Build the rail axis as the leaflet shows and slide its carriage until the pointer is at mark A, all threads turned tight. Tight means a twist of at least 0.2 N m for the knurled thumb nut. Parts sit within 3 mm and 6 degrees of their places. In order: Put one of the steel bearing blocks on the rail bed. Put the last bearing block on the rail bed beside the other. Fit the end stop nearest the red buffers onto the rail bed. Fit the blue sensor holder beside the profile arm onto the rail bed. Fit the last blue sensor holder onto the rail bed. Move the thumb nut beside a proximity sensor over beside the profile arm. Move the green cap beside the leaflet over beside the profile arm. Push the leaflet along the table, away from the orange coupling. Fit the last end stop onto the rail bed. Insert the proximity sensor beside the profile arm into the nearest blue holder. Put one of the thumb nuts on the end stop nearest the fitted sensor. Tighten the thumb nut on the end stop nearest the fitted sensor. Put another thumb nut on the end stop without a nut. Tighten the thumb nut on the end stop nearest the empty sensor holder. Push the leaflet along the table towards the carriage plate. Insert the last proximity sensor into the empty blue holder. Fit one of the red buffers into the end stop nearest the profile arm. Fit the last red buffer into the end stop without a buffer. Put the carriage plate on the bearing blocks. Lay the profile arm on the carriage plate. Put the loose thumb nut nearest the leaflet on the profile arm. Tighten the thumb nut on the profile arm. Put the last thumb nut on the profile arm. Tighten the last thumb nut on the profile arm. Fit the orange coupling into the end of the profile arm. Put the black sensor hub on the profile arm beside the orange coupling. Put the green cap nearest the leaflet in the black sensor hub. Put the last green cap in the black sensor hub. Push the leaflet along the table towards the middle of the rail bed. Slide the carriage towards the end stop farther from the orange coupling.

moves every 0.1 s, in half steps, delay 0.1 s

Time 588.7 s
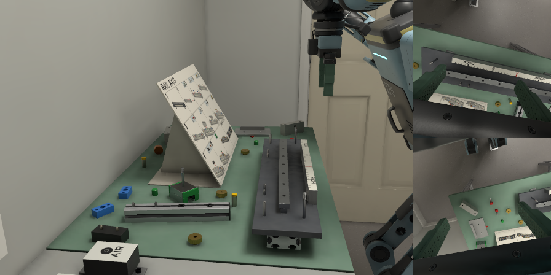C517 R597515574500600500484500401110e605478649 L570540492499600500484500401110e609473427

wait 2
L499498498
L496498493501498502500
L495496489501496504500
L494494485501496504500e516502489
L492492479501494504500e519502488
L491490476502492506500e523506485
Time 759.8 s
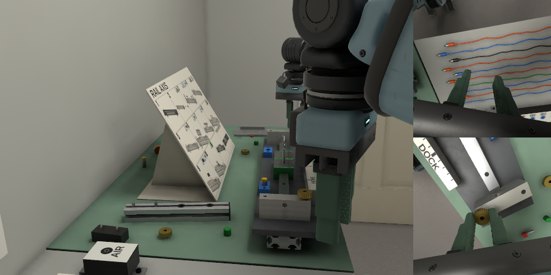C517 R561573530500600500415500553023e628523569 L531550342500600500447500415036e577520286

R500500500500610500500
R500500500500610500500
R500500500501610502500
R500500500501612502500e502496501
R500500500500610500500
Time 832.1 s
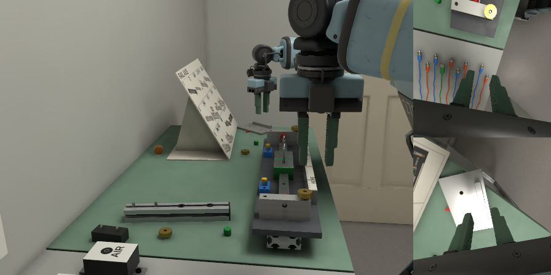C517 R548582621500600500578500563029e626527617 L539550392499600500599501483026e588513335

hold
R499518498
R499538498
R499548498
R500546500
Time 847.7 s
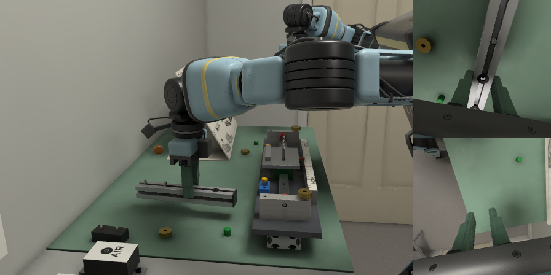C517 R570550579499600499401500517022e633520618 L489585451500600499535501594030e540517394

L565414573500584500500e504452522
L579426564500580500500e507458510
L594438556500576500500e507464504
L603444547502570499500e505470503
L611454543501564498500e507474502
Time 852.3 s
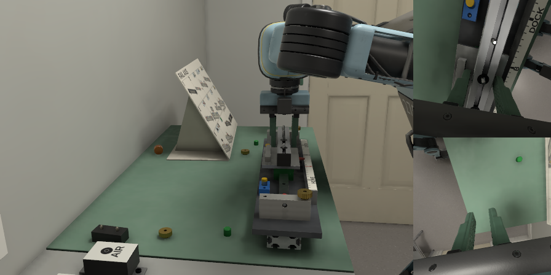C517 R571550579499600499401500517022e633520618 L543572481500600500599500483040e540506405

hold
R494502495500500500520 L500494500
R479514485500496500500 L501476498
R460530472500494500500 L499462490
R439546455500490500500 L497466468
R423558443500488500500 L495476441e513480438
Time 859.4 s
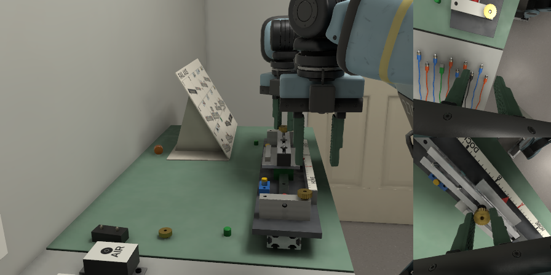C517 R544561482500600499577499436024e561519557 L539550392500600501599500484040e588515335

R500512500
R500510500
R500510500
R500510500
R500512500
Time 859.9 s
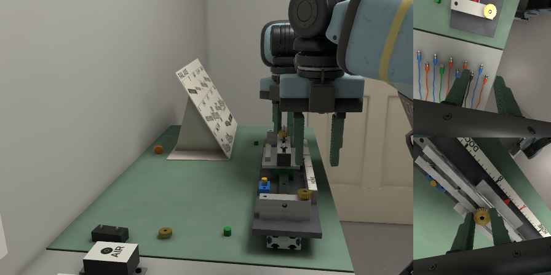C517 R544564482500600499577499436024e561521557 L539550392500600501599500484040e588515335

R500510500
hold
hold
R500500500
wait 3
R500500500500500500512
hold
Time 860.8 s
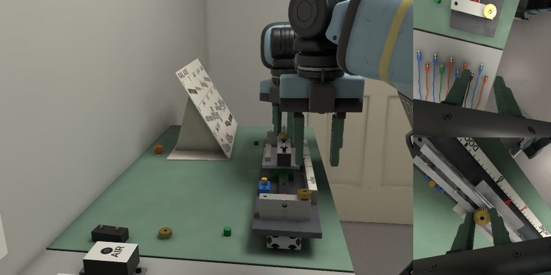C517 R544565482500600499577500436024e561522557 L539550392500600501599500484040e588515335

hold
hold
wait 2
R500498500
hold
hold
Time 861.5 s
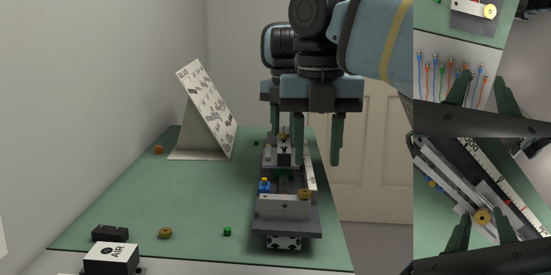C517 R544564482500600499577500436036e561522557 L539550392500600501599500484040e588515335

hold
R499500498502500499464
R499502498
R500502500
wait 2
R500504500
R500504500500516500500
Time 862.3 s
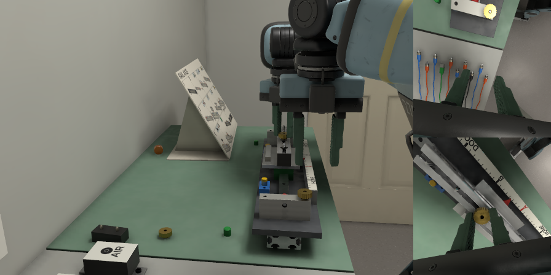C517 R544564482500600500577500436024e561521556 L539550392500600501599500484040e588515335

R500504500500556500500
R500504500500588500500
R500504500500602500500
R500504500500606500500
R500504500500606500500
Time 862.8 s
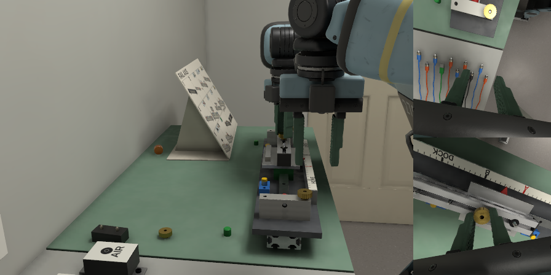C517 R544564482500600500532500405024e561521556 L539550392500600501599500484040e588515335

R500504500500606500500
R500504500500606500500
R500504500500606500500e501492502
R499504498500606500500
R499504498500606500500
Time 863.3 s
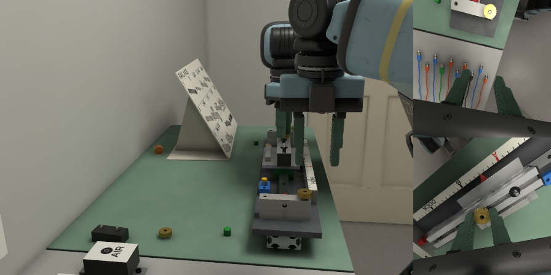C517 R544564482500600500439500420024e561520557 L539550392500600501599500484040e588515335

R499504498498606501500
R499504498498606501500
R499504498500606500500
R499504498500606500500
R499504498500604500500e502486501
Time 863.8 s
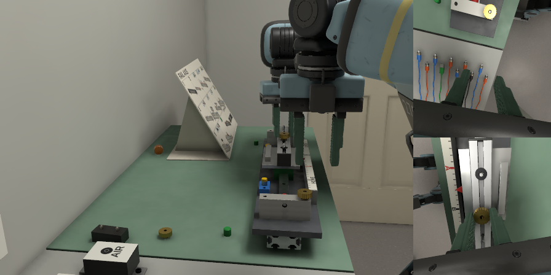C517 R544564482500600500400500506024e561519557 L539550392500600501599500484040e588515335

R499504498500606500500
R498504499500606500500
R498504499500606500500
R498504499500606500500
R498504499500606500500
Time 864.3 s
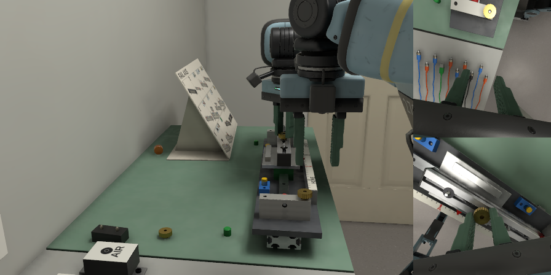C517 R544564482500600500449500586024e562516557 L540550392500600501599500484040e588514335

R498504499501606502500
R498504499501606502500
R498504501500604500500
R498504501500604500500
R498502501500606500500e502484499
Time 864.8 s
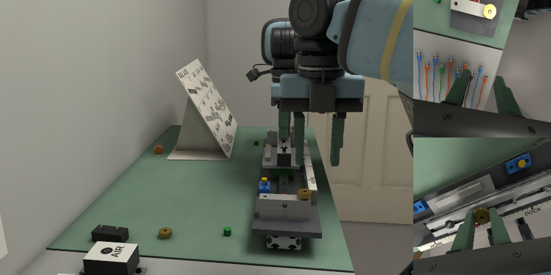C517 R544564482500600500542500591024e562515557 L539550392500600501599500484040e588514335

R498502501500606500500
R498502501500606500500
R498502501500590500500
R498502501500548500500
R499502502500514500500
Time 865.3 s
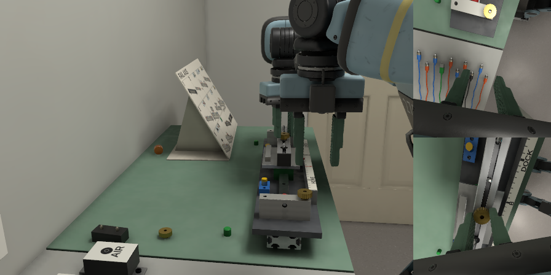C517 R544564482500600500598500520024e562511557 L539550392500600501599500484040e588514335

hold
hold
R500500500500500500500
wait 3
R498502501500454500512
R499502502500408500500
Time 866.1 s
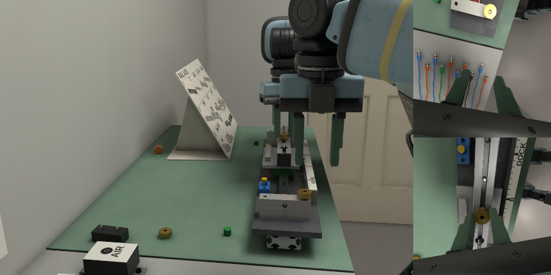C517 R544564482500600499599500513024e562511557 L539550392500600501599500484040e588514335

R500502500500392500500
R500500500500390500500
R500500500500390500500
R500500500500390500500
R500500500500390500500
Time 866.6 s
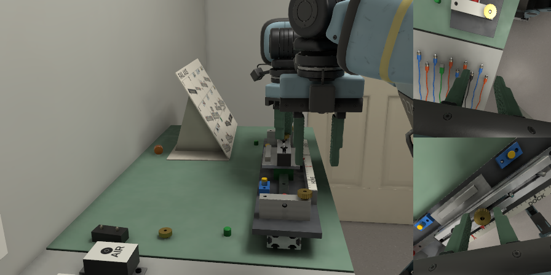C517 R544565482500600500547500588036e562515557 L539550392500600501599500484040e588514335

R500500500500390500500
R500500500498390501500
R500500500498390501500
R500502500500392500500e500500500
R500502500501392502500
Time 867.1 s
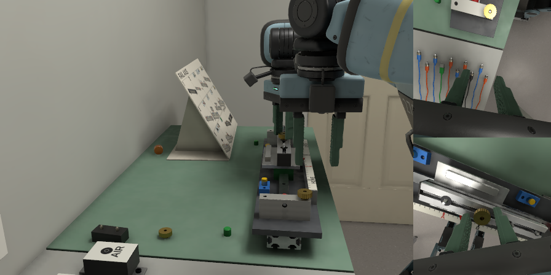C517 R544565482500600499449501586036e562517557 L539550392500600501599500484040e588514335

R500500500500390500500
R500500500500390500500
R500500500500390500500
R500500500500390500500
R500500500500390500500
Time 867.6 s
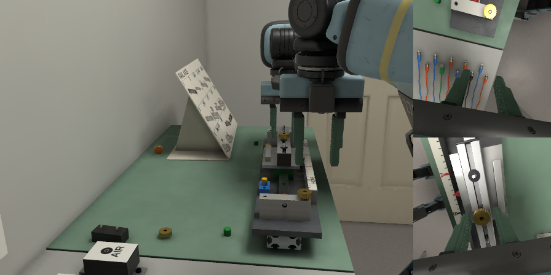C517 R544565482500600500400500501036e562519557 L539550392500600501599500484040e588514335

R499500498500390500500
R500500500500390500500
R500500500500390500500
R500500500500390500500
R500500500500390500500
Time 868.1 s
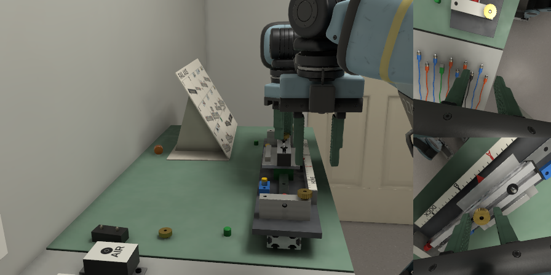C517 R544565482500600500447500415036e562521557 L539550392500600501599500484040e588514335

R500500500500392500500
R500500500500392500500
R500500500500390500500
R500500500500390500500
R500500500500390500500e500496500
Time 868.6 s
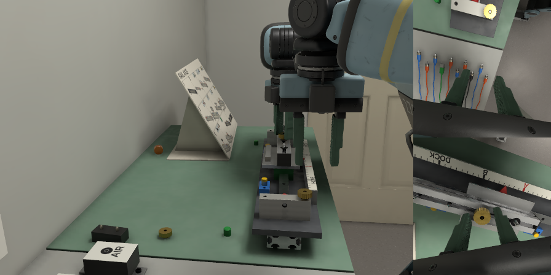C517 R544565482500600499545499411036e561522557 L539550392500600501599500484040e588514335

R500500500501398502500
R500500500501436502500
R500500500500484500464
R500500500500542500500
R500500500500586500500
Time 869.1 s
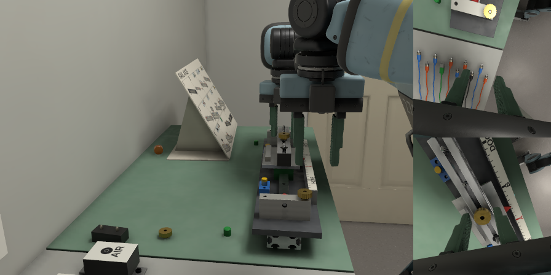C517 R544565482500600499591500459032e561522557 L539550392500600501599500484040e588514335

R498500501500606500500
R498500501499610498500
R500500500500612500500
R500500500500612500500 L500500500
R500500500500610500500
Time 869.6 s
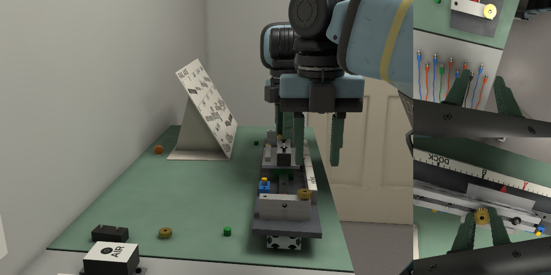C517 R544565482500600500522500402023e561521556 L539550392500600501599500484040e588514335

R500500500500610500500e501490502
R500500500498610501500
R500500500498610501500
R500500500500610500500
R500500500500610500500
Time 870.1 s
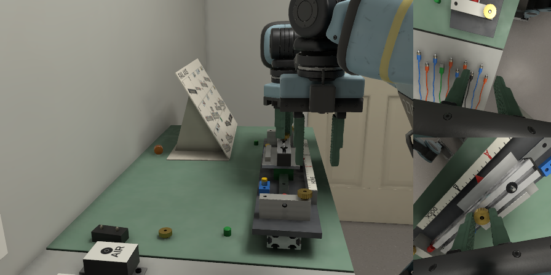C517 R544565482500600500428500431023e561520557 L539550392500600501599500484040e588515335

R498500499500610500500
R498500499500610500500
R499500498501610502500
R500500500501610502500e503484503
R498500501501610502500
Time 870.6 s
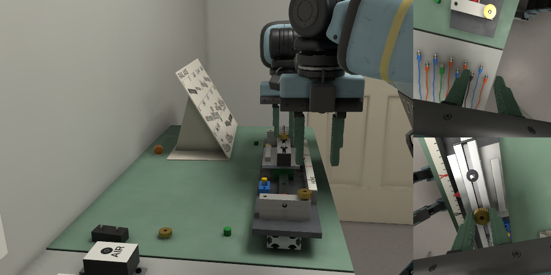C517 R544565482501600500403501526023e562519557 L539550392500600501599500484040e588515335

R498500501501610502500
R498500501501612502500
R498500501500610500500
R498500501500610500500
R498500501501610502500
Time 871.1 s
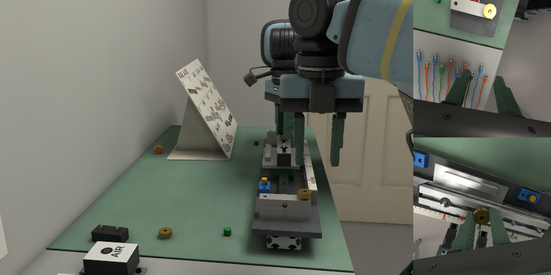C517 R544565482501600499473501596023e562516557 L539550392500600501599500484040e588514335

R498500501501610502500
R498500501500610500500e502482499
R498500501500612500500
R498500501500610500500
R498500501502610499500
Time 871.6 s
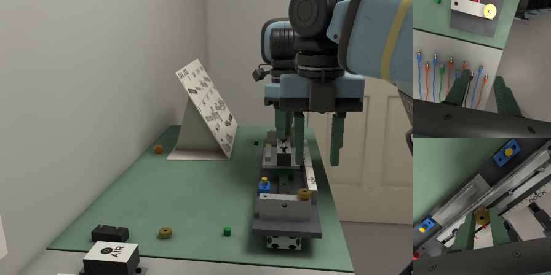C517 R544565482500600499568500573023e562513557 L539550392500600501599500484040e588514335

R498500501502604499500
R498500501500566500500
hold
hold
R498500501501500502500
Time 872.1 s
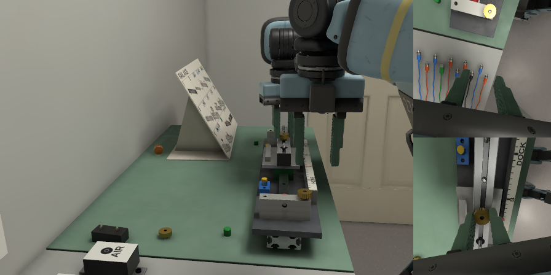C517 R544565482501600499599500512023e562512557 L539550392500600501599500484040e588514335

hold
hold
R498500501500454500513
R498500501500408500500
R500500500500390500500
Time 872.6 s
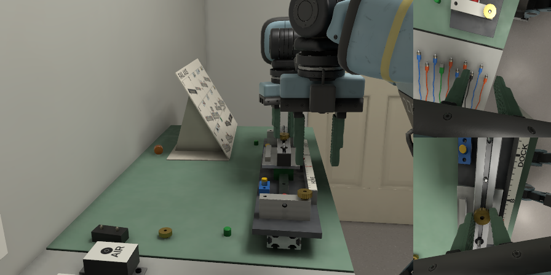C517 R544565482500600500597500524031e562512557 L539550392500600501599500484040e588514335

R502500499501390502500
R502500499500390500500
R500500500500390500500
R500500500500390500500
R500500500500390500500
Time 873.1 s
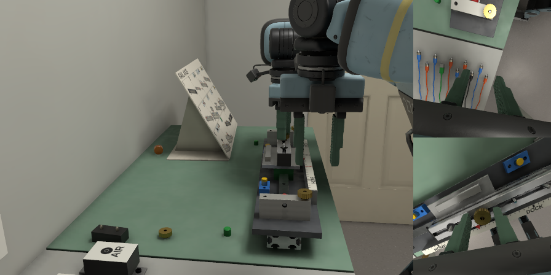C517 R544565482500600500530500596036e562515557 L539550392500600501599500484040e588514335

R500500500500390500500
R500500500500390500500
R500500500500390500500
R500500500500390500500
R500500500500390500500
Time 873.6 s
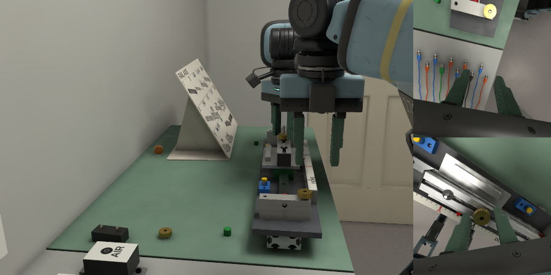C517 R544565482500600500433500575036e562518557 L539550392500600501599500484040e588514335

R500500500500390500500
R500500500500390500500
R500500500500390500500
R500500500500390500500
R500500500500390500500
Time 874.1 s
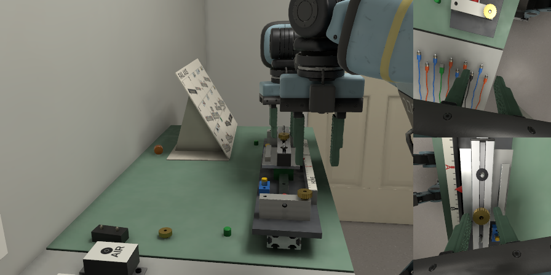C517 R544565482500600500402500482036e562520557 L539550392500600501599500484040e588514335

R500500500500390500500
R500500500500390500500
R500500500500390500500
R500500500500390500500
R500500500500390500500
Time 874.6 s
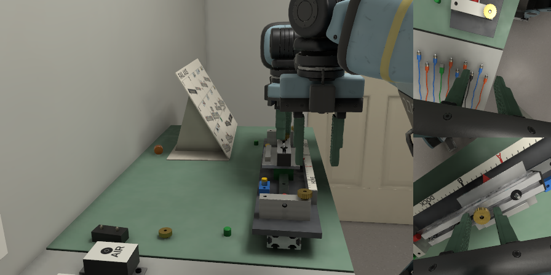C517 R544565482500600499465499406036e562521557 L539550392500600501599500484040e588514335

R500500500502390499500
R500500500502390499500
R500500500500390500500
R500500500500390500500
R500500500500398500500
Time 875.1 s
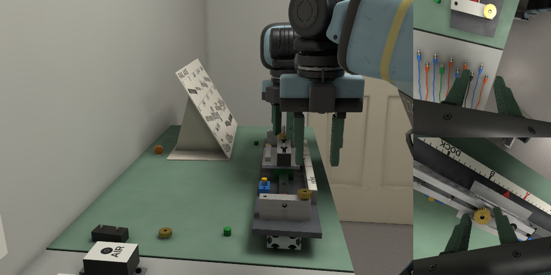C517 R544565482500600500562500422036e562522556 L539550392500600501599500484040e588514335

R500500500500436500500
R500500500500484500464
R500500500500542500500e500492500
R500502500500588500500
R500500500500608500500
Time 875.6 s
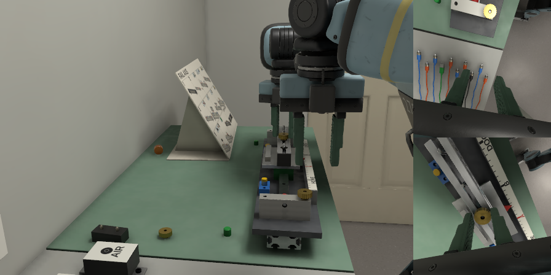C517 R544565482500600500586500448024e561522556 L539550392500600501599500484040e588514335

R498500501500610500500
R500500500500610500500
R500500500500610500500
R500500500500610500500e501490502
R498500501500610500500
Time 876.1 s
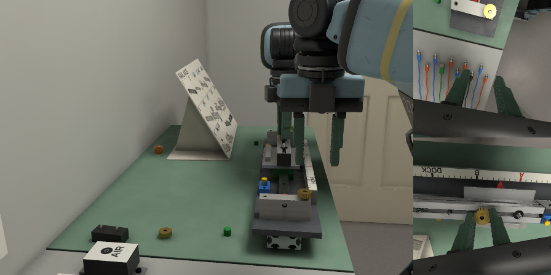C517 R544565482500600500501500400023e562521556 L539550392500600501599500484040e588514335

R498500501500610500500
R500500500500610500500
R500500500500610500500
R500500500500610500500
R498500501501612502500
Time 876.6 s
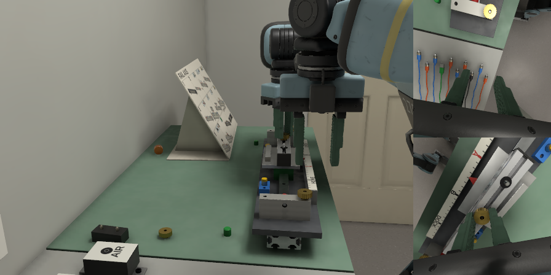C517 R544565482500600500415500447023e562520557 L539550392500600501599500484040e588514335

R498500501501612502500
R498500501500610500500e501488502
R498500501500610500500
R498500501501610502500
R498500501501610502500
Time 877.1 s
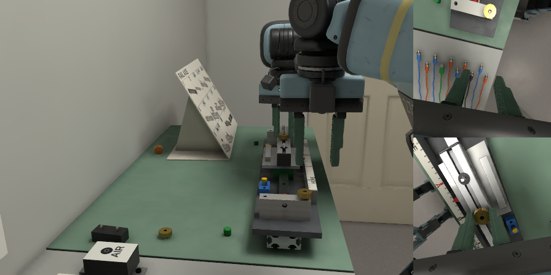C517 R544565482501600500411501546023e562518557 L539550392500600501599500484040e588514335

R498500501501610502500
R498500501501610502500
R498500501501610502500
R498500501501612502500
R498500501500610500500e502484499
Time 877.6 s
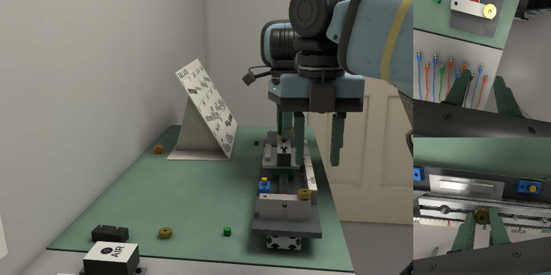C517 R544565482500600500493500600023e562517557 L539550392500600501599500484040e588514335

R498500501500610500500
R498500501501610502500
R498500501501610502500
R498500501500610500500
R498500501500604500500
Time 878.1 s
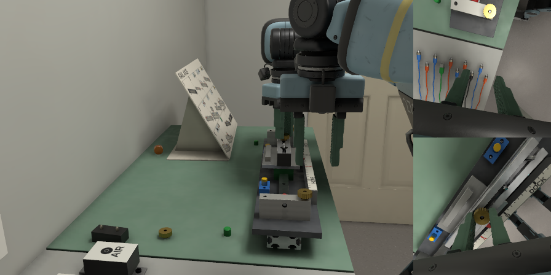C517 R544565482500600499582500558023e562514557 L540550392500600501599500484040e588514335

R498500501500566500500
hold
hold
hold
R498500501501454502513
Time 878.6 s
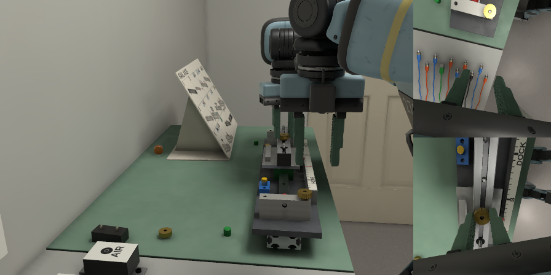C517 R544565482500600499599500512023e562513557 L539550392500600501599500484040e588514335

R498500501501408502500
R500500500500390500500
R502500499500390500500
R502500499500390500500
R500500500500390500500
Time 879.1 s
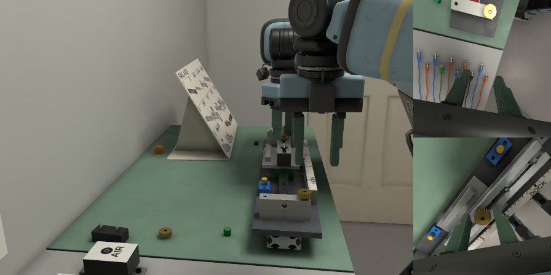C517 R544565482500600499565500576036e562515557 L539550392500600501599500484040e588514335

R500500500500390500500
R500500500500390500500
R500500500500390500500
R500500500500390500500
R500500500501390502500
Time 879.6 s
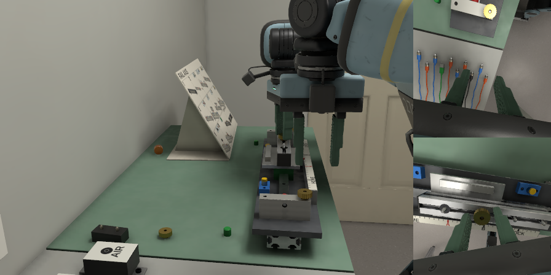C517 R544565482500600500469501595036e562517557 L539550392500600501599500484040e588514335

R500500500501390502500e500498500
R500500500500390500500
R500500500500390500500
R500500500500390500500
R500500500500390500500
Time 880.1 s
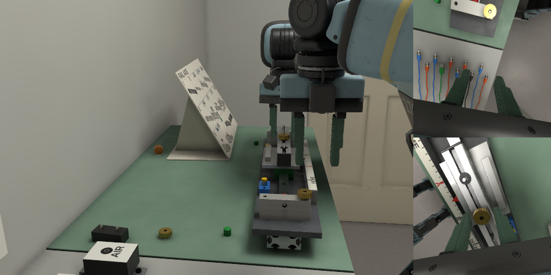C517 R544565482500600500403500523036e562518557 L539550392500600501599500484040e588514335

R500500500500390500500
R500500500500390500500
R500500500502390499500
R500500500502390499500
R500500500500390500500
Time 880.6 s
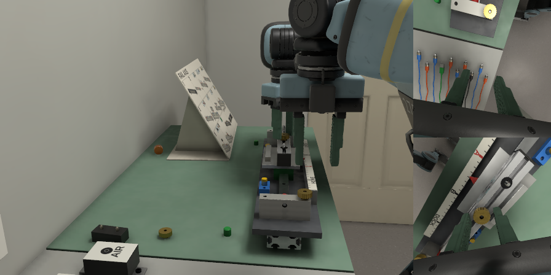C517 R544565482500600500430500428036e562520557 L539550392500600501599500484040e588514335

R500500500500390500500
R500500500500390500500
R500500500500390500500
R500500500500390500500
R500500500500390500500
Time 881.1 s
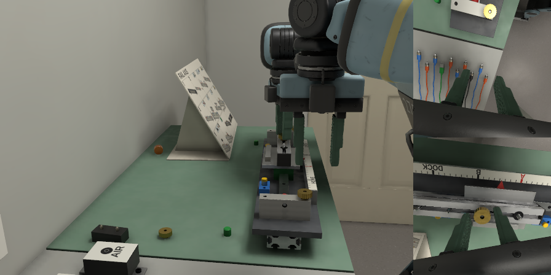C517 R544565482500600500526500403036e561522557 L539550392500600501599500484040e588514335

R500500500502390499500
R500500500502398499500
R500500500500436500500
R500502500500484500464
R500502500500542500500
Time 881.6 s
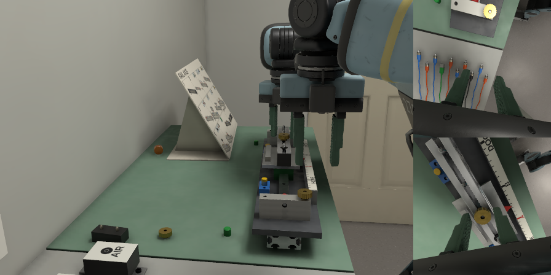C517 R544565482500600500591500459036e561523556 L539550392500600501599500484040e588514335

R500500500500588500500e501492502
R500500500500608500500
R498500501500610500500
R498500501500610500500
R498500501500610500500
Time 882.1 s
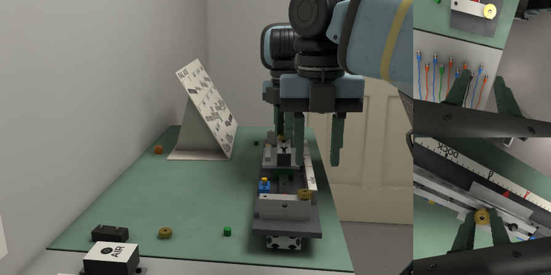C517 R544565482500600500541500409023e561522556 L539550392500600501599500484040e588514335

R500500500501610502500
R500500500501610502500
R498500501498610501500e501490502
R498498501498612501500
R498498501501612502500
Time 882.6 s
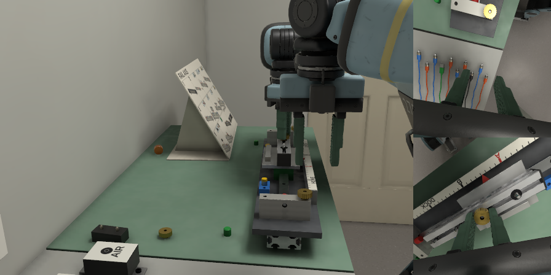C517 R544565482500600500443500418023e561521557 L539550392500600501599500484040e588514335

R498498501501610502500
R498498501501610502500
R498498501501610502500
R498498501501610502500
R498498501501610502500
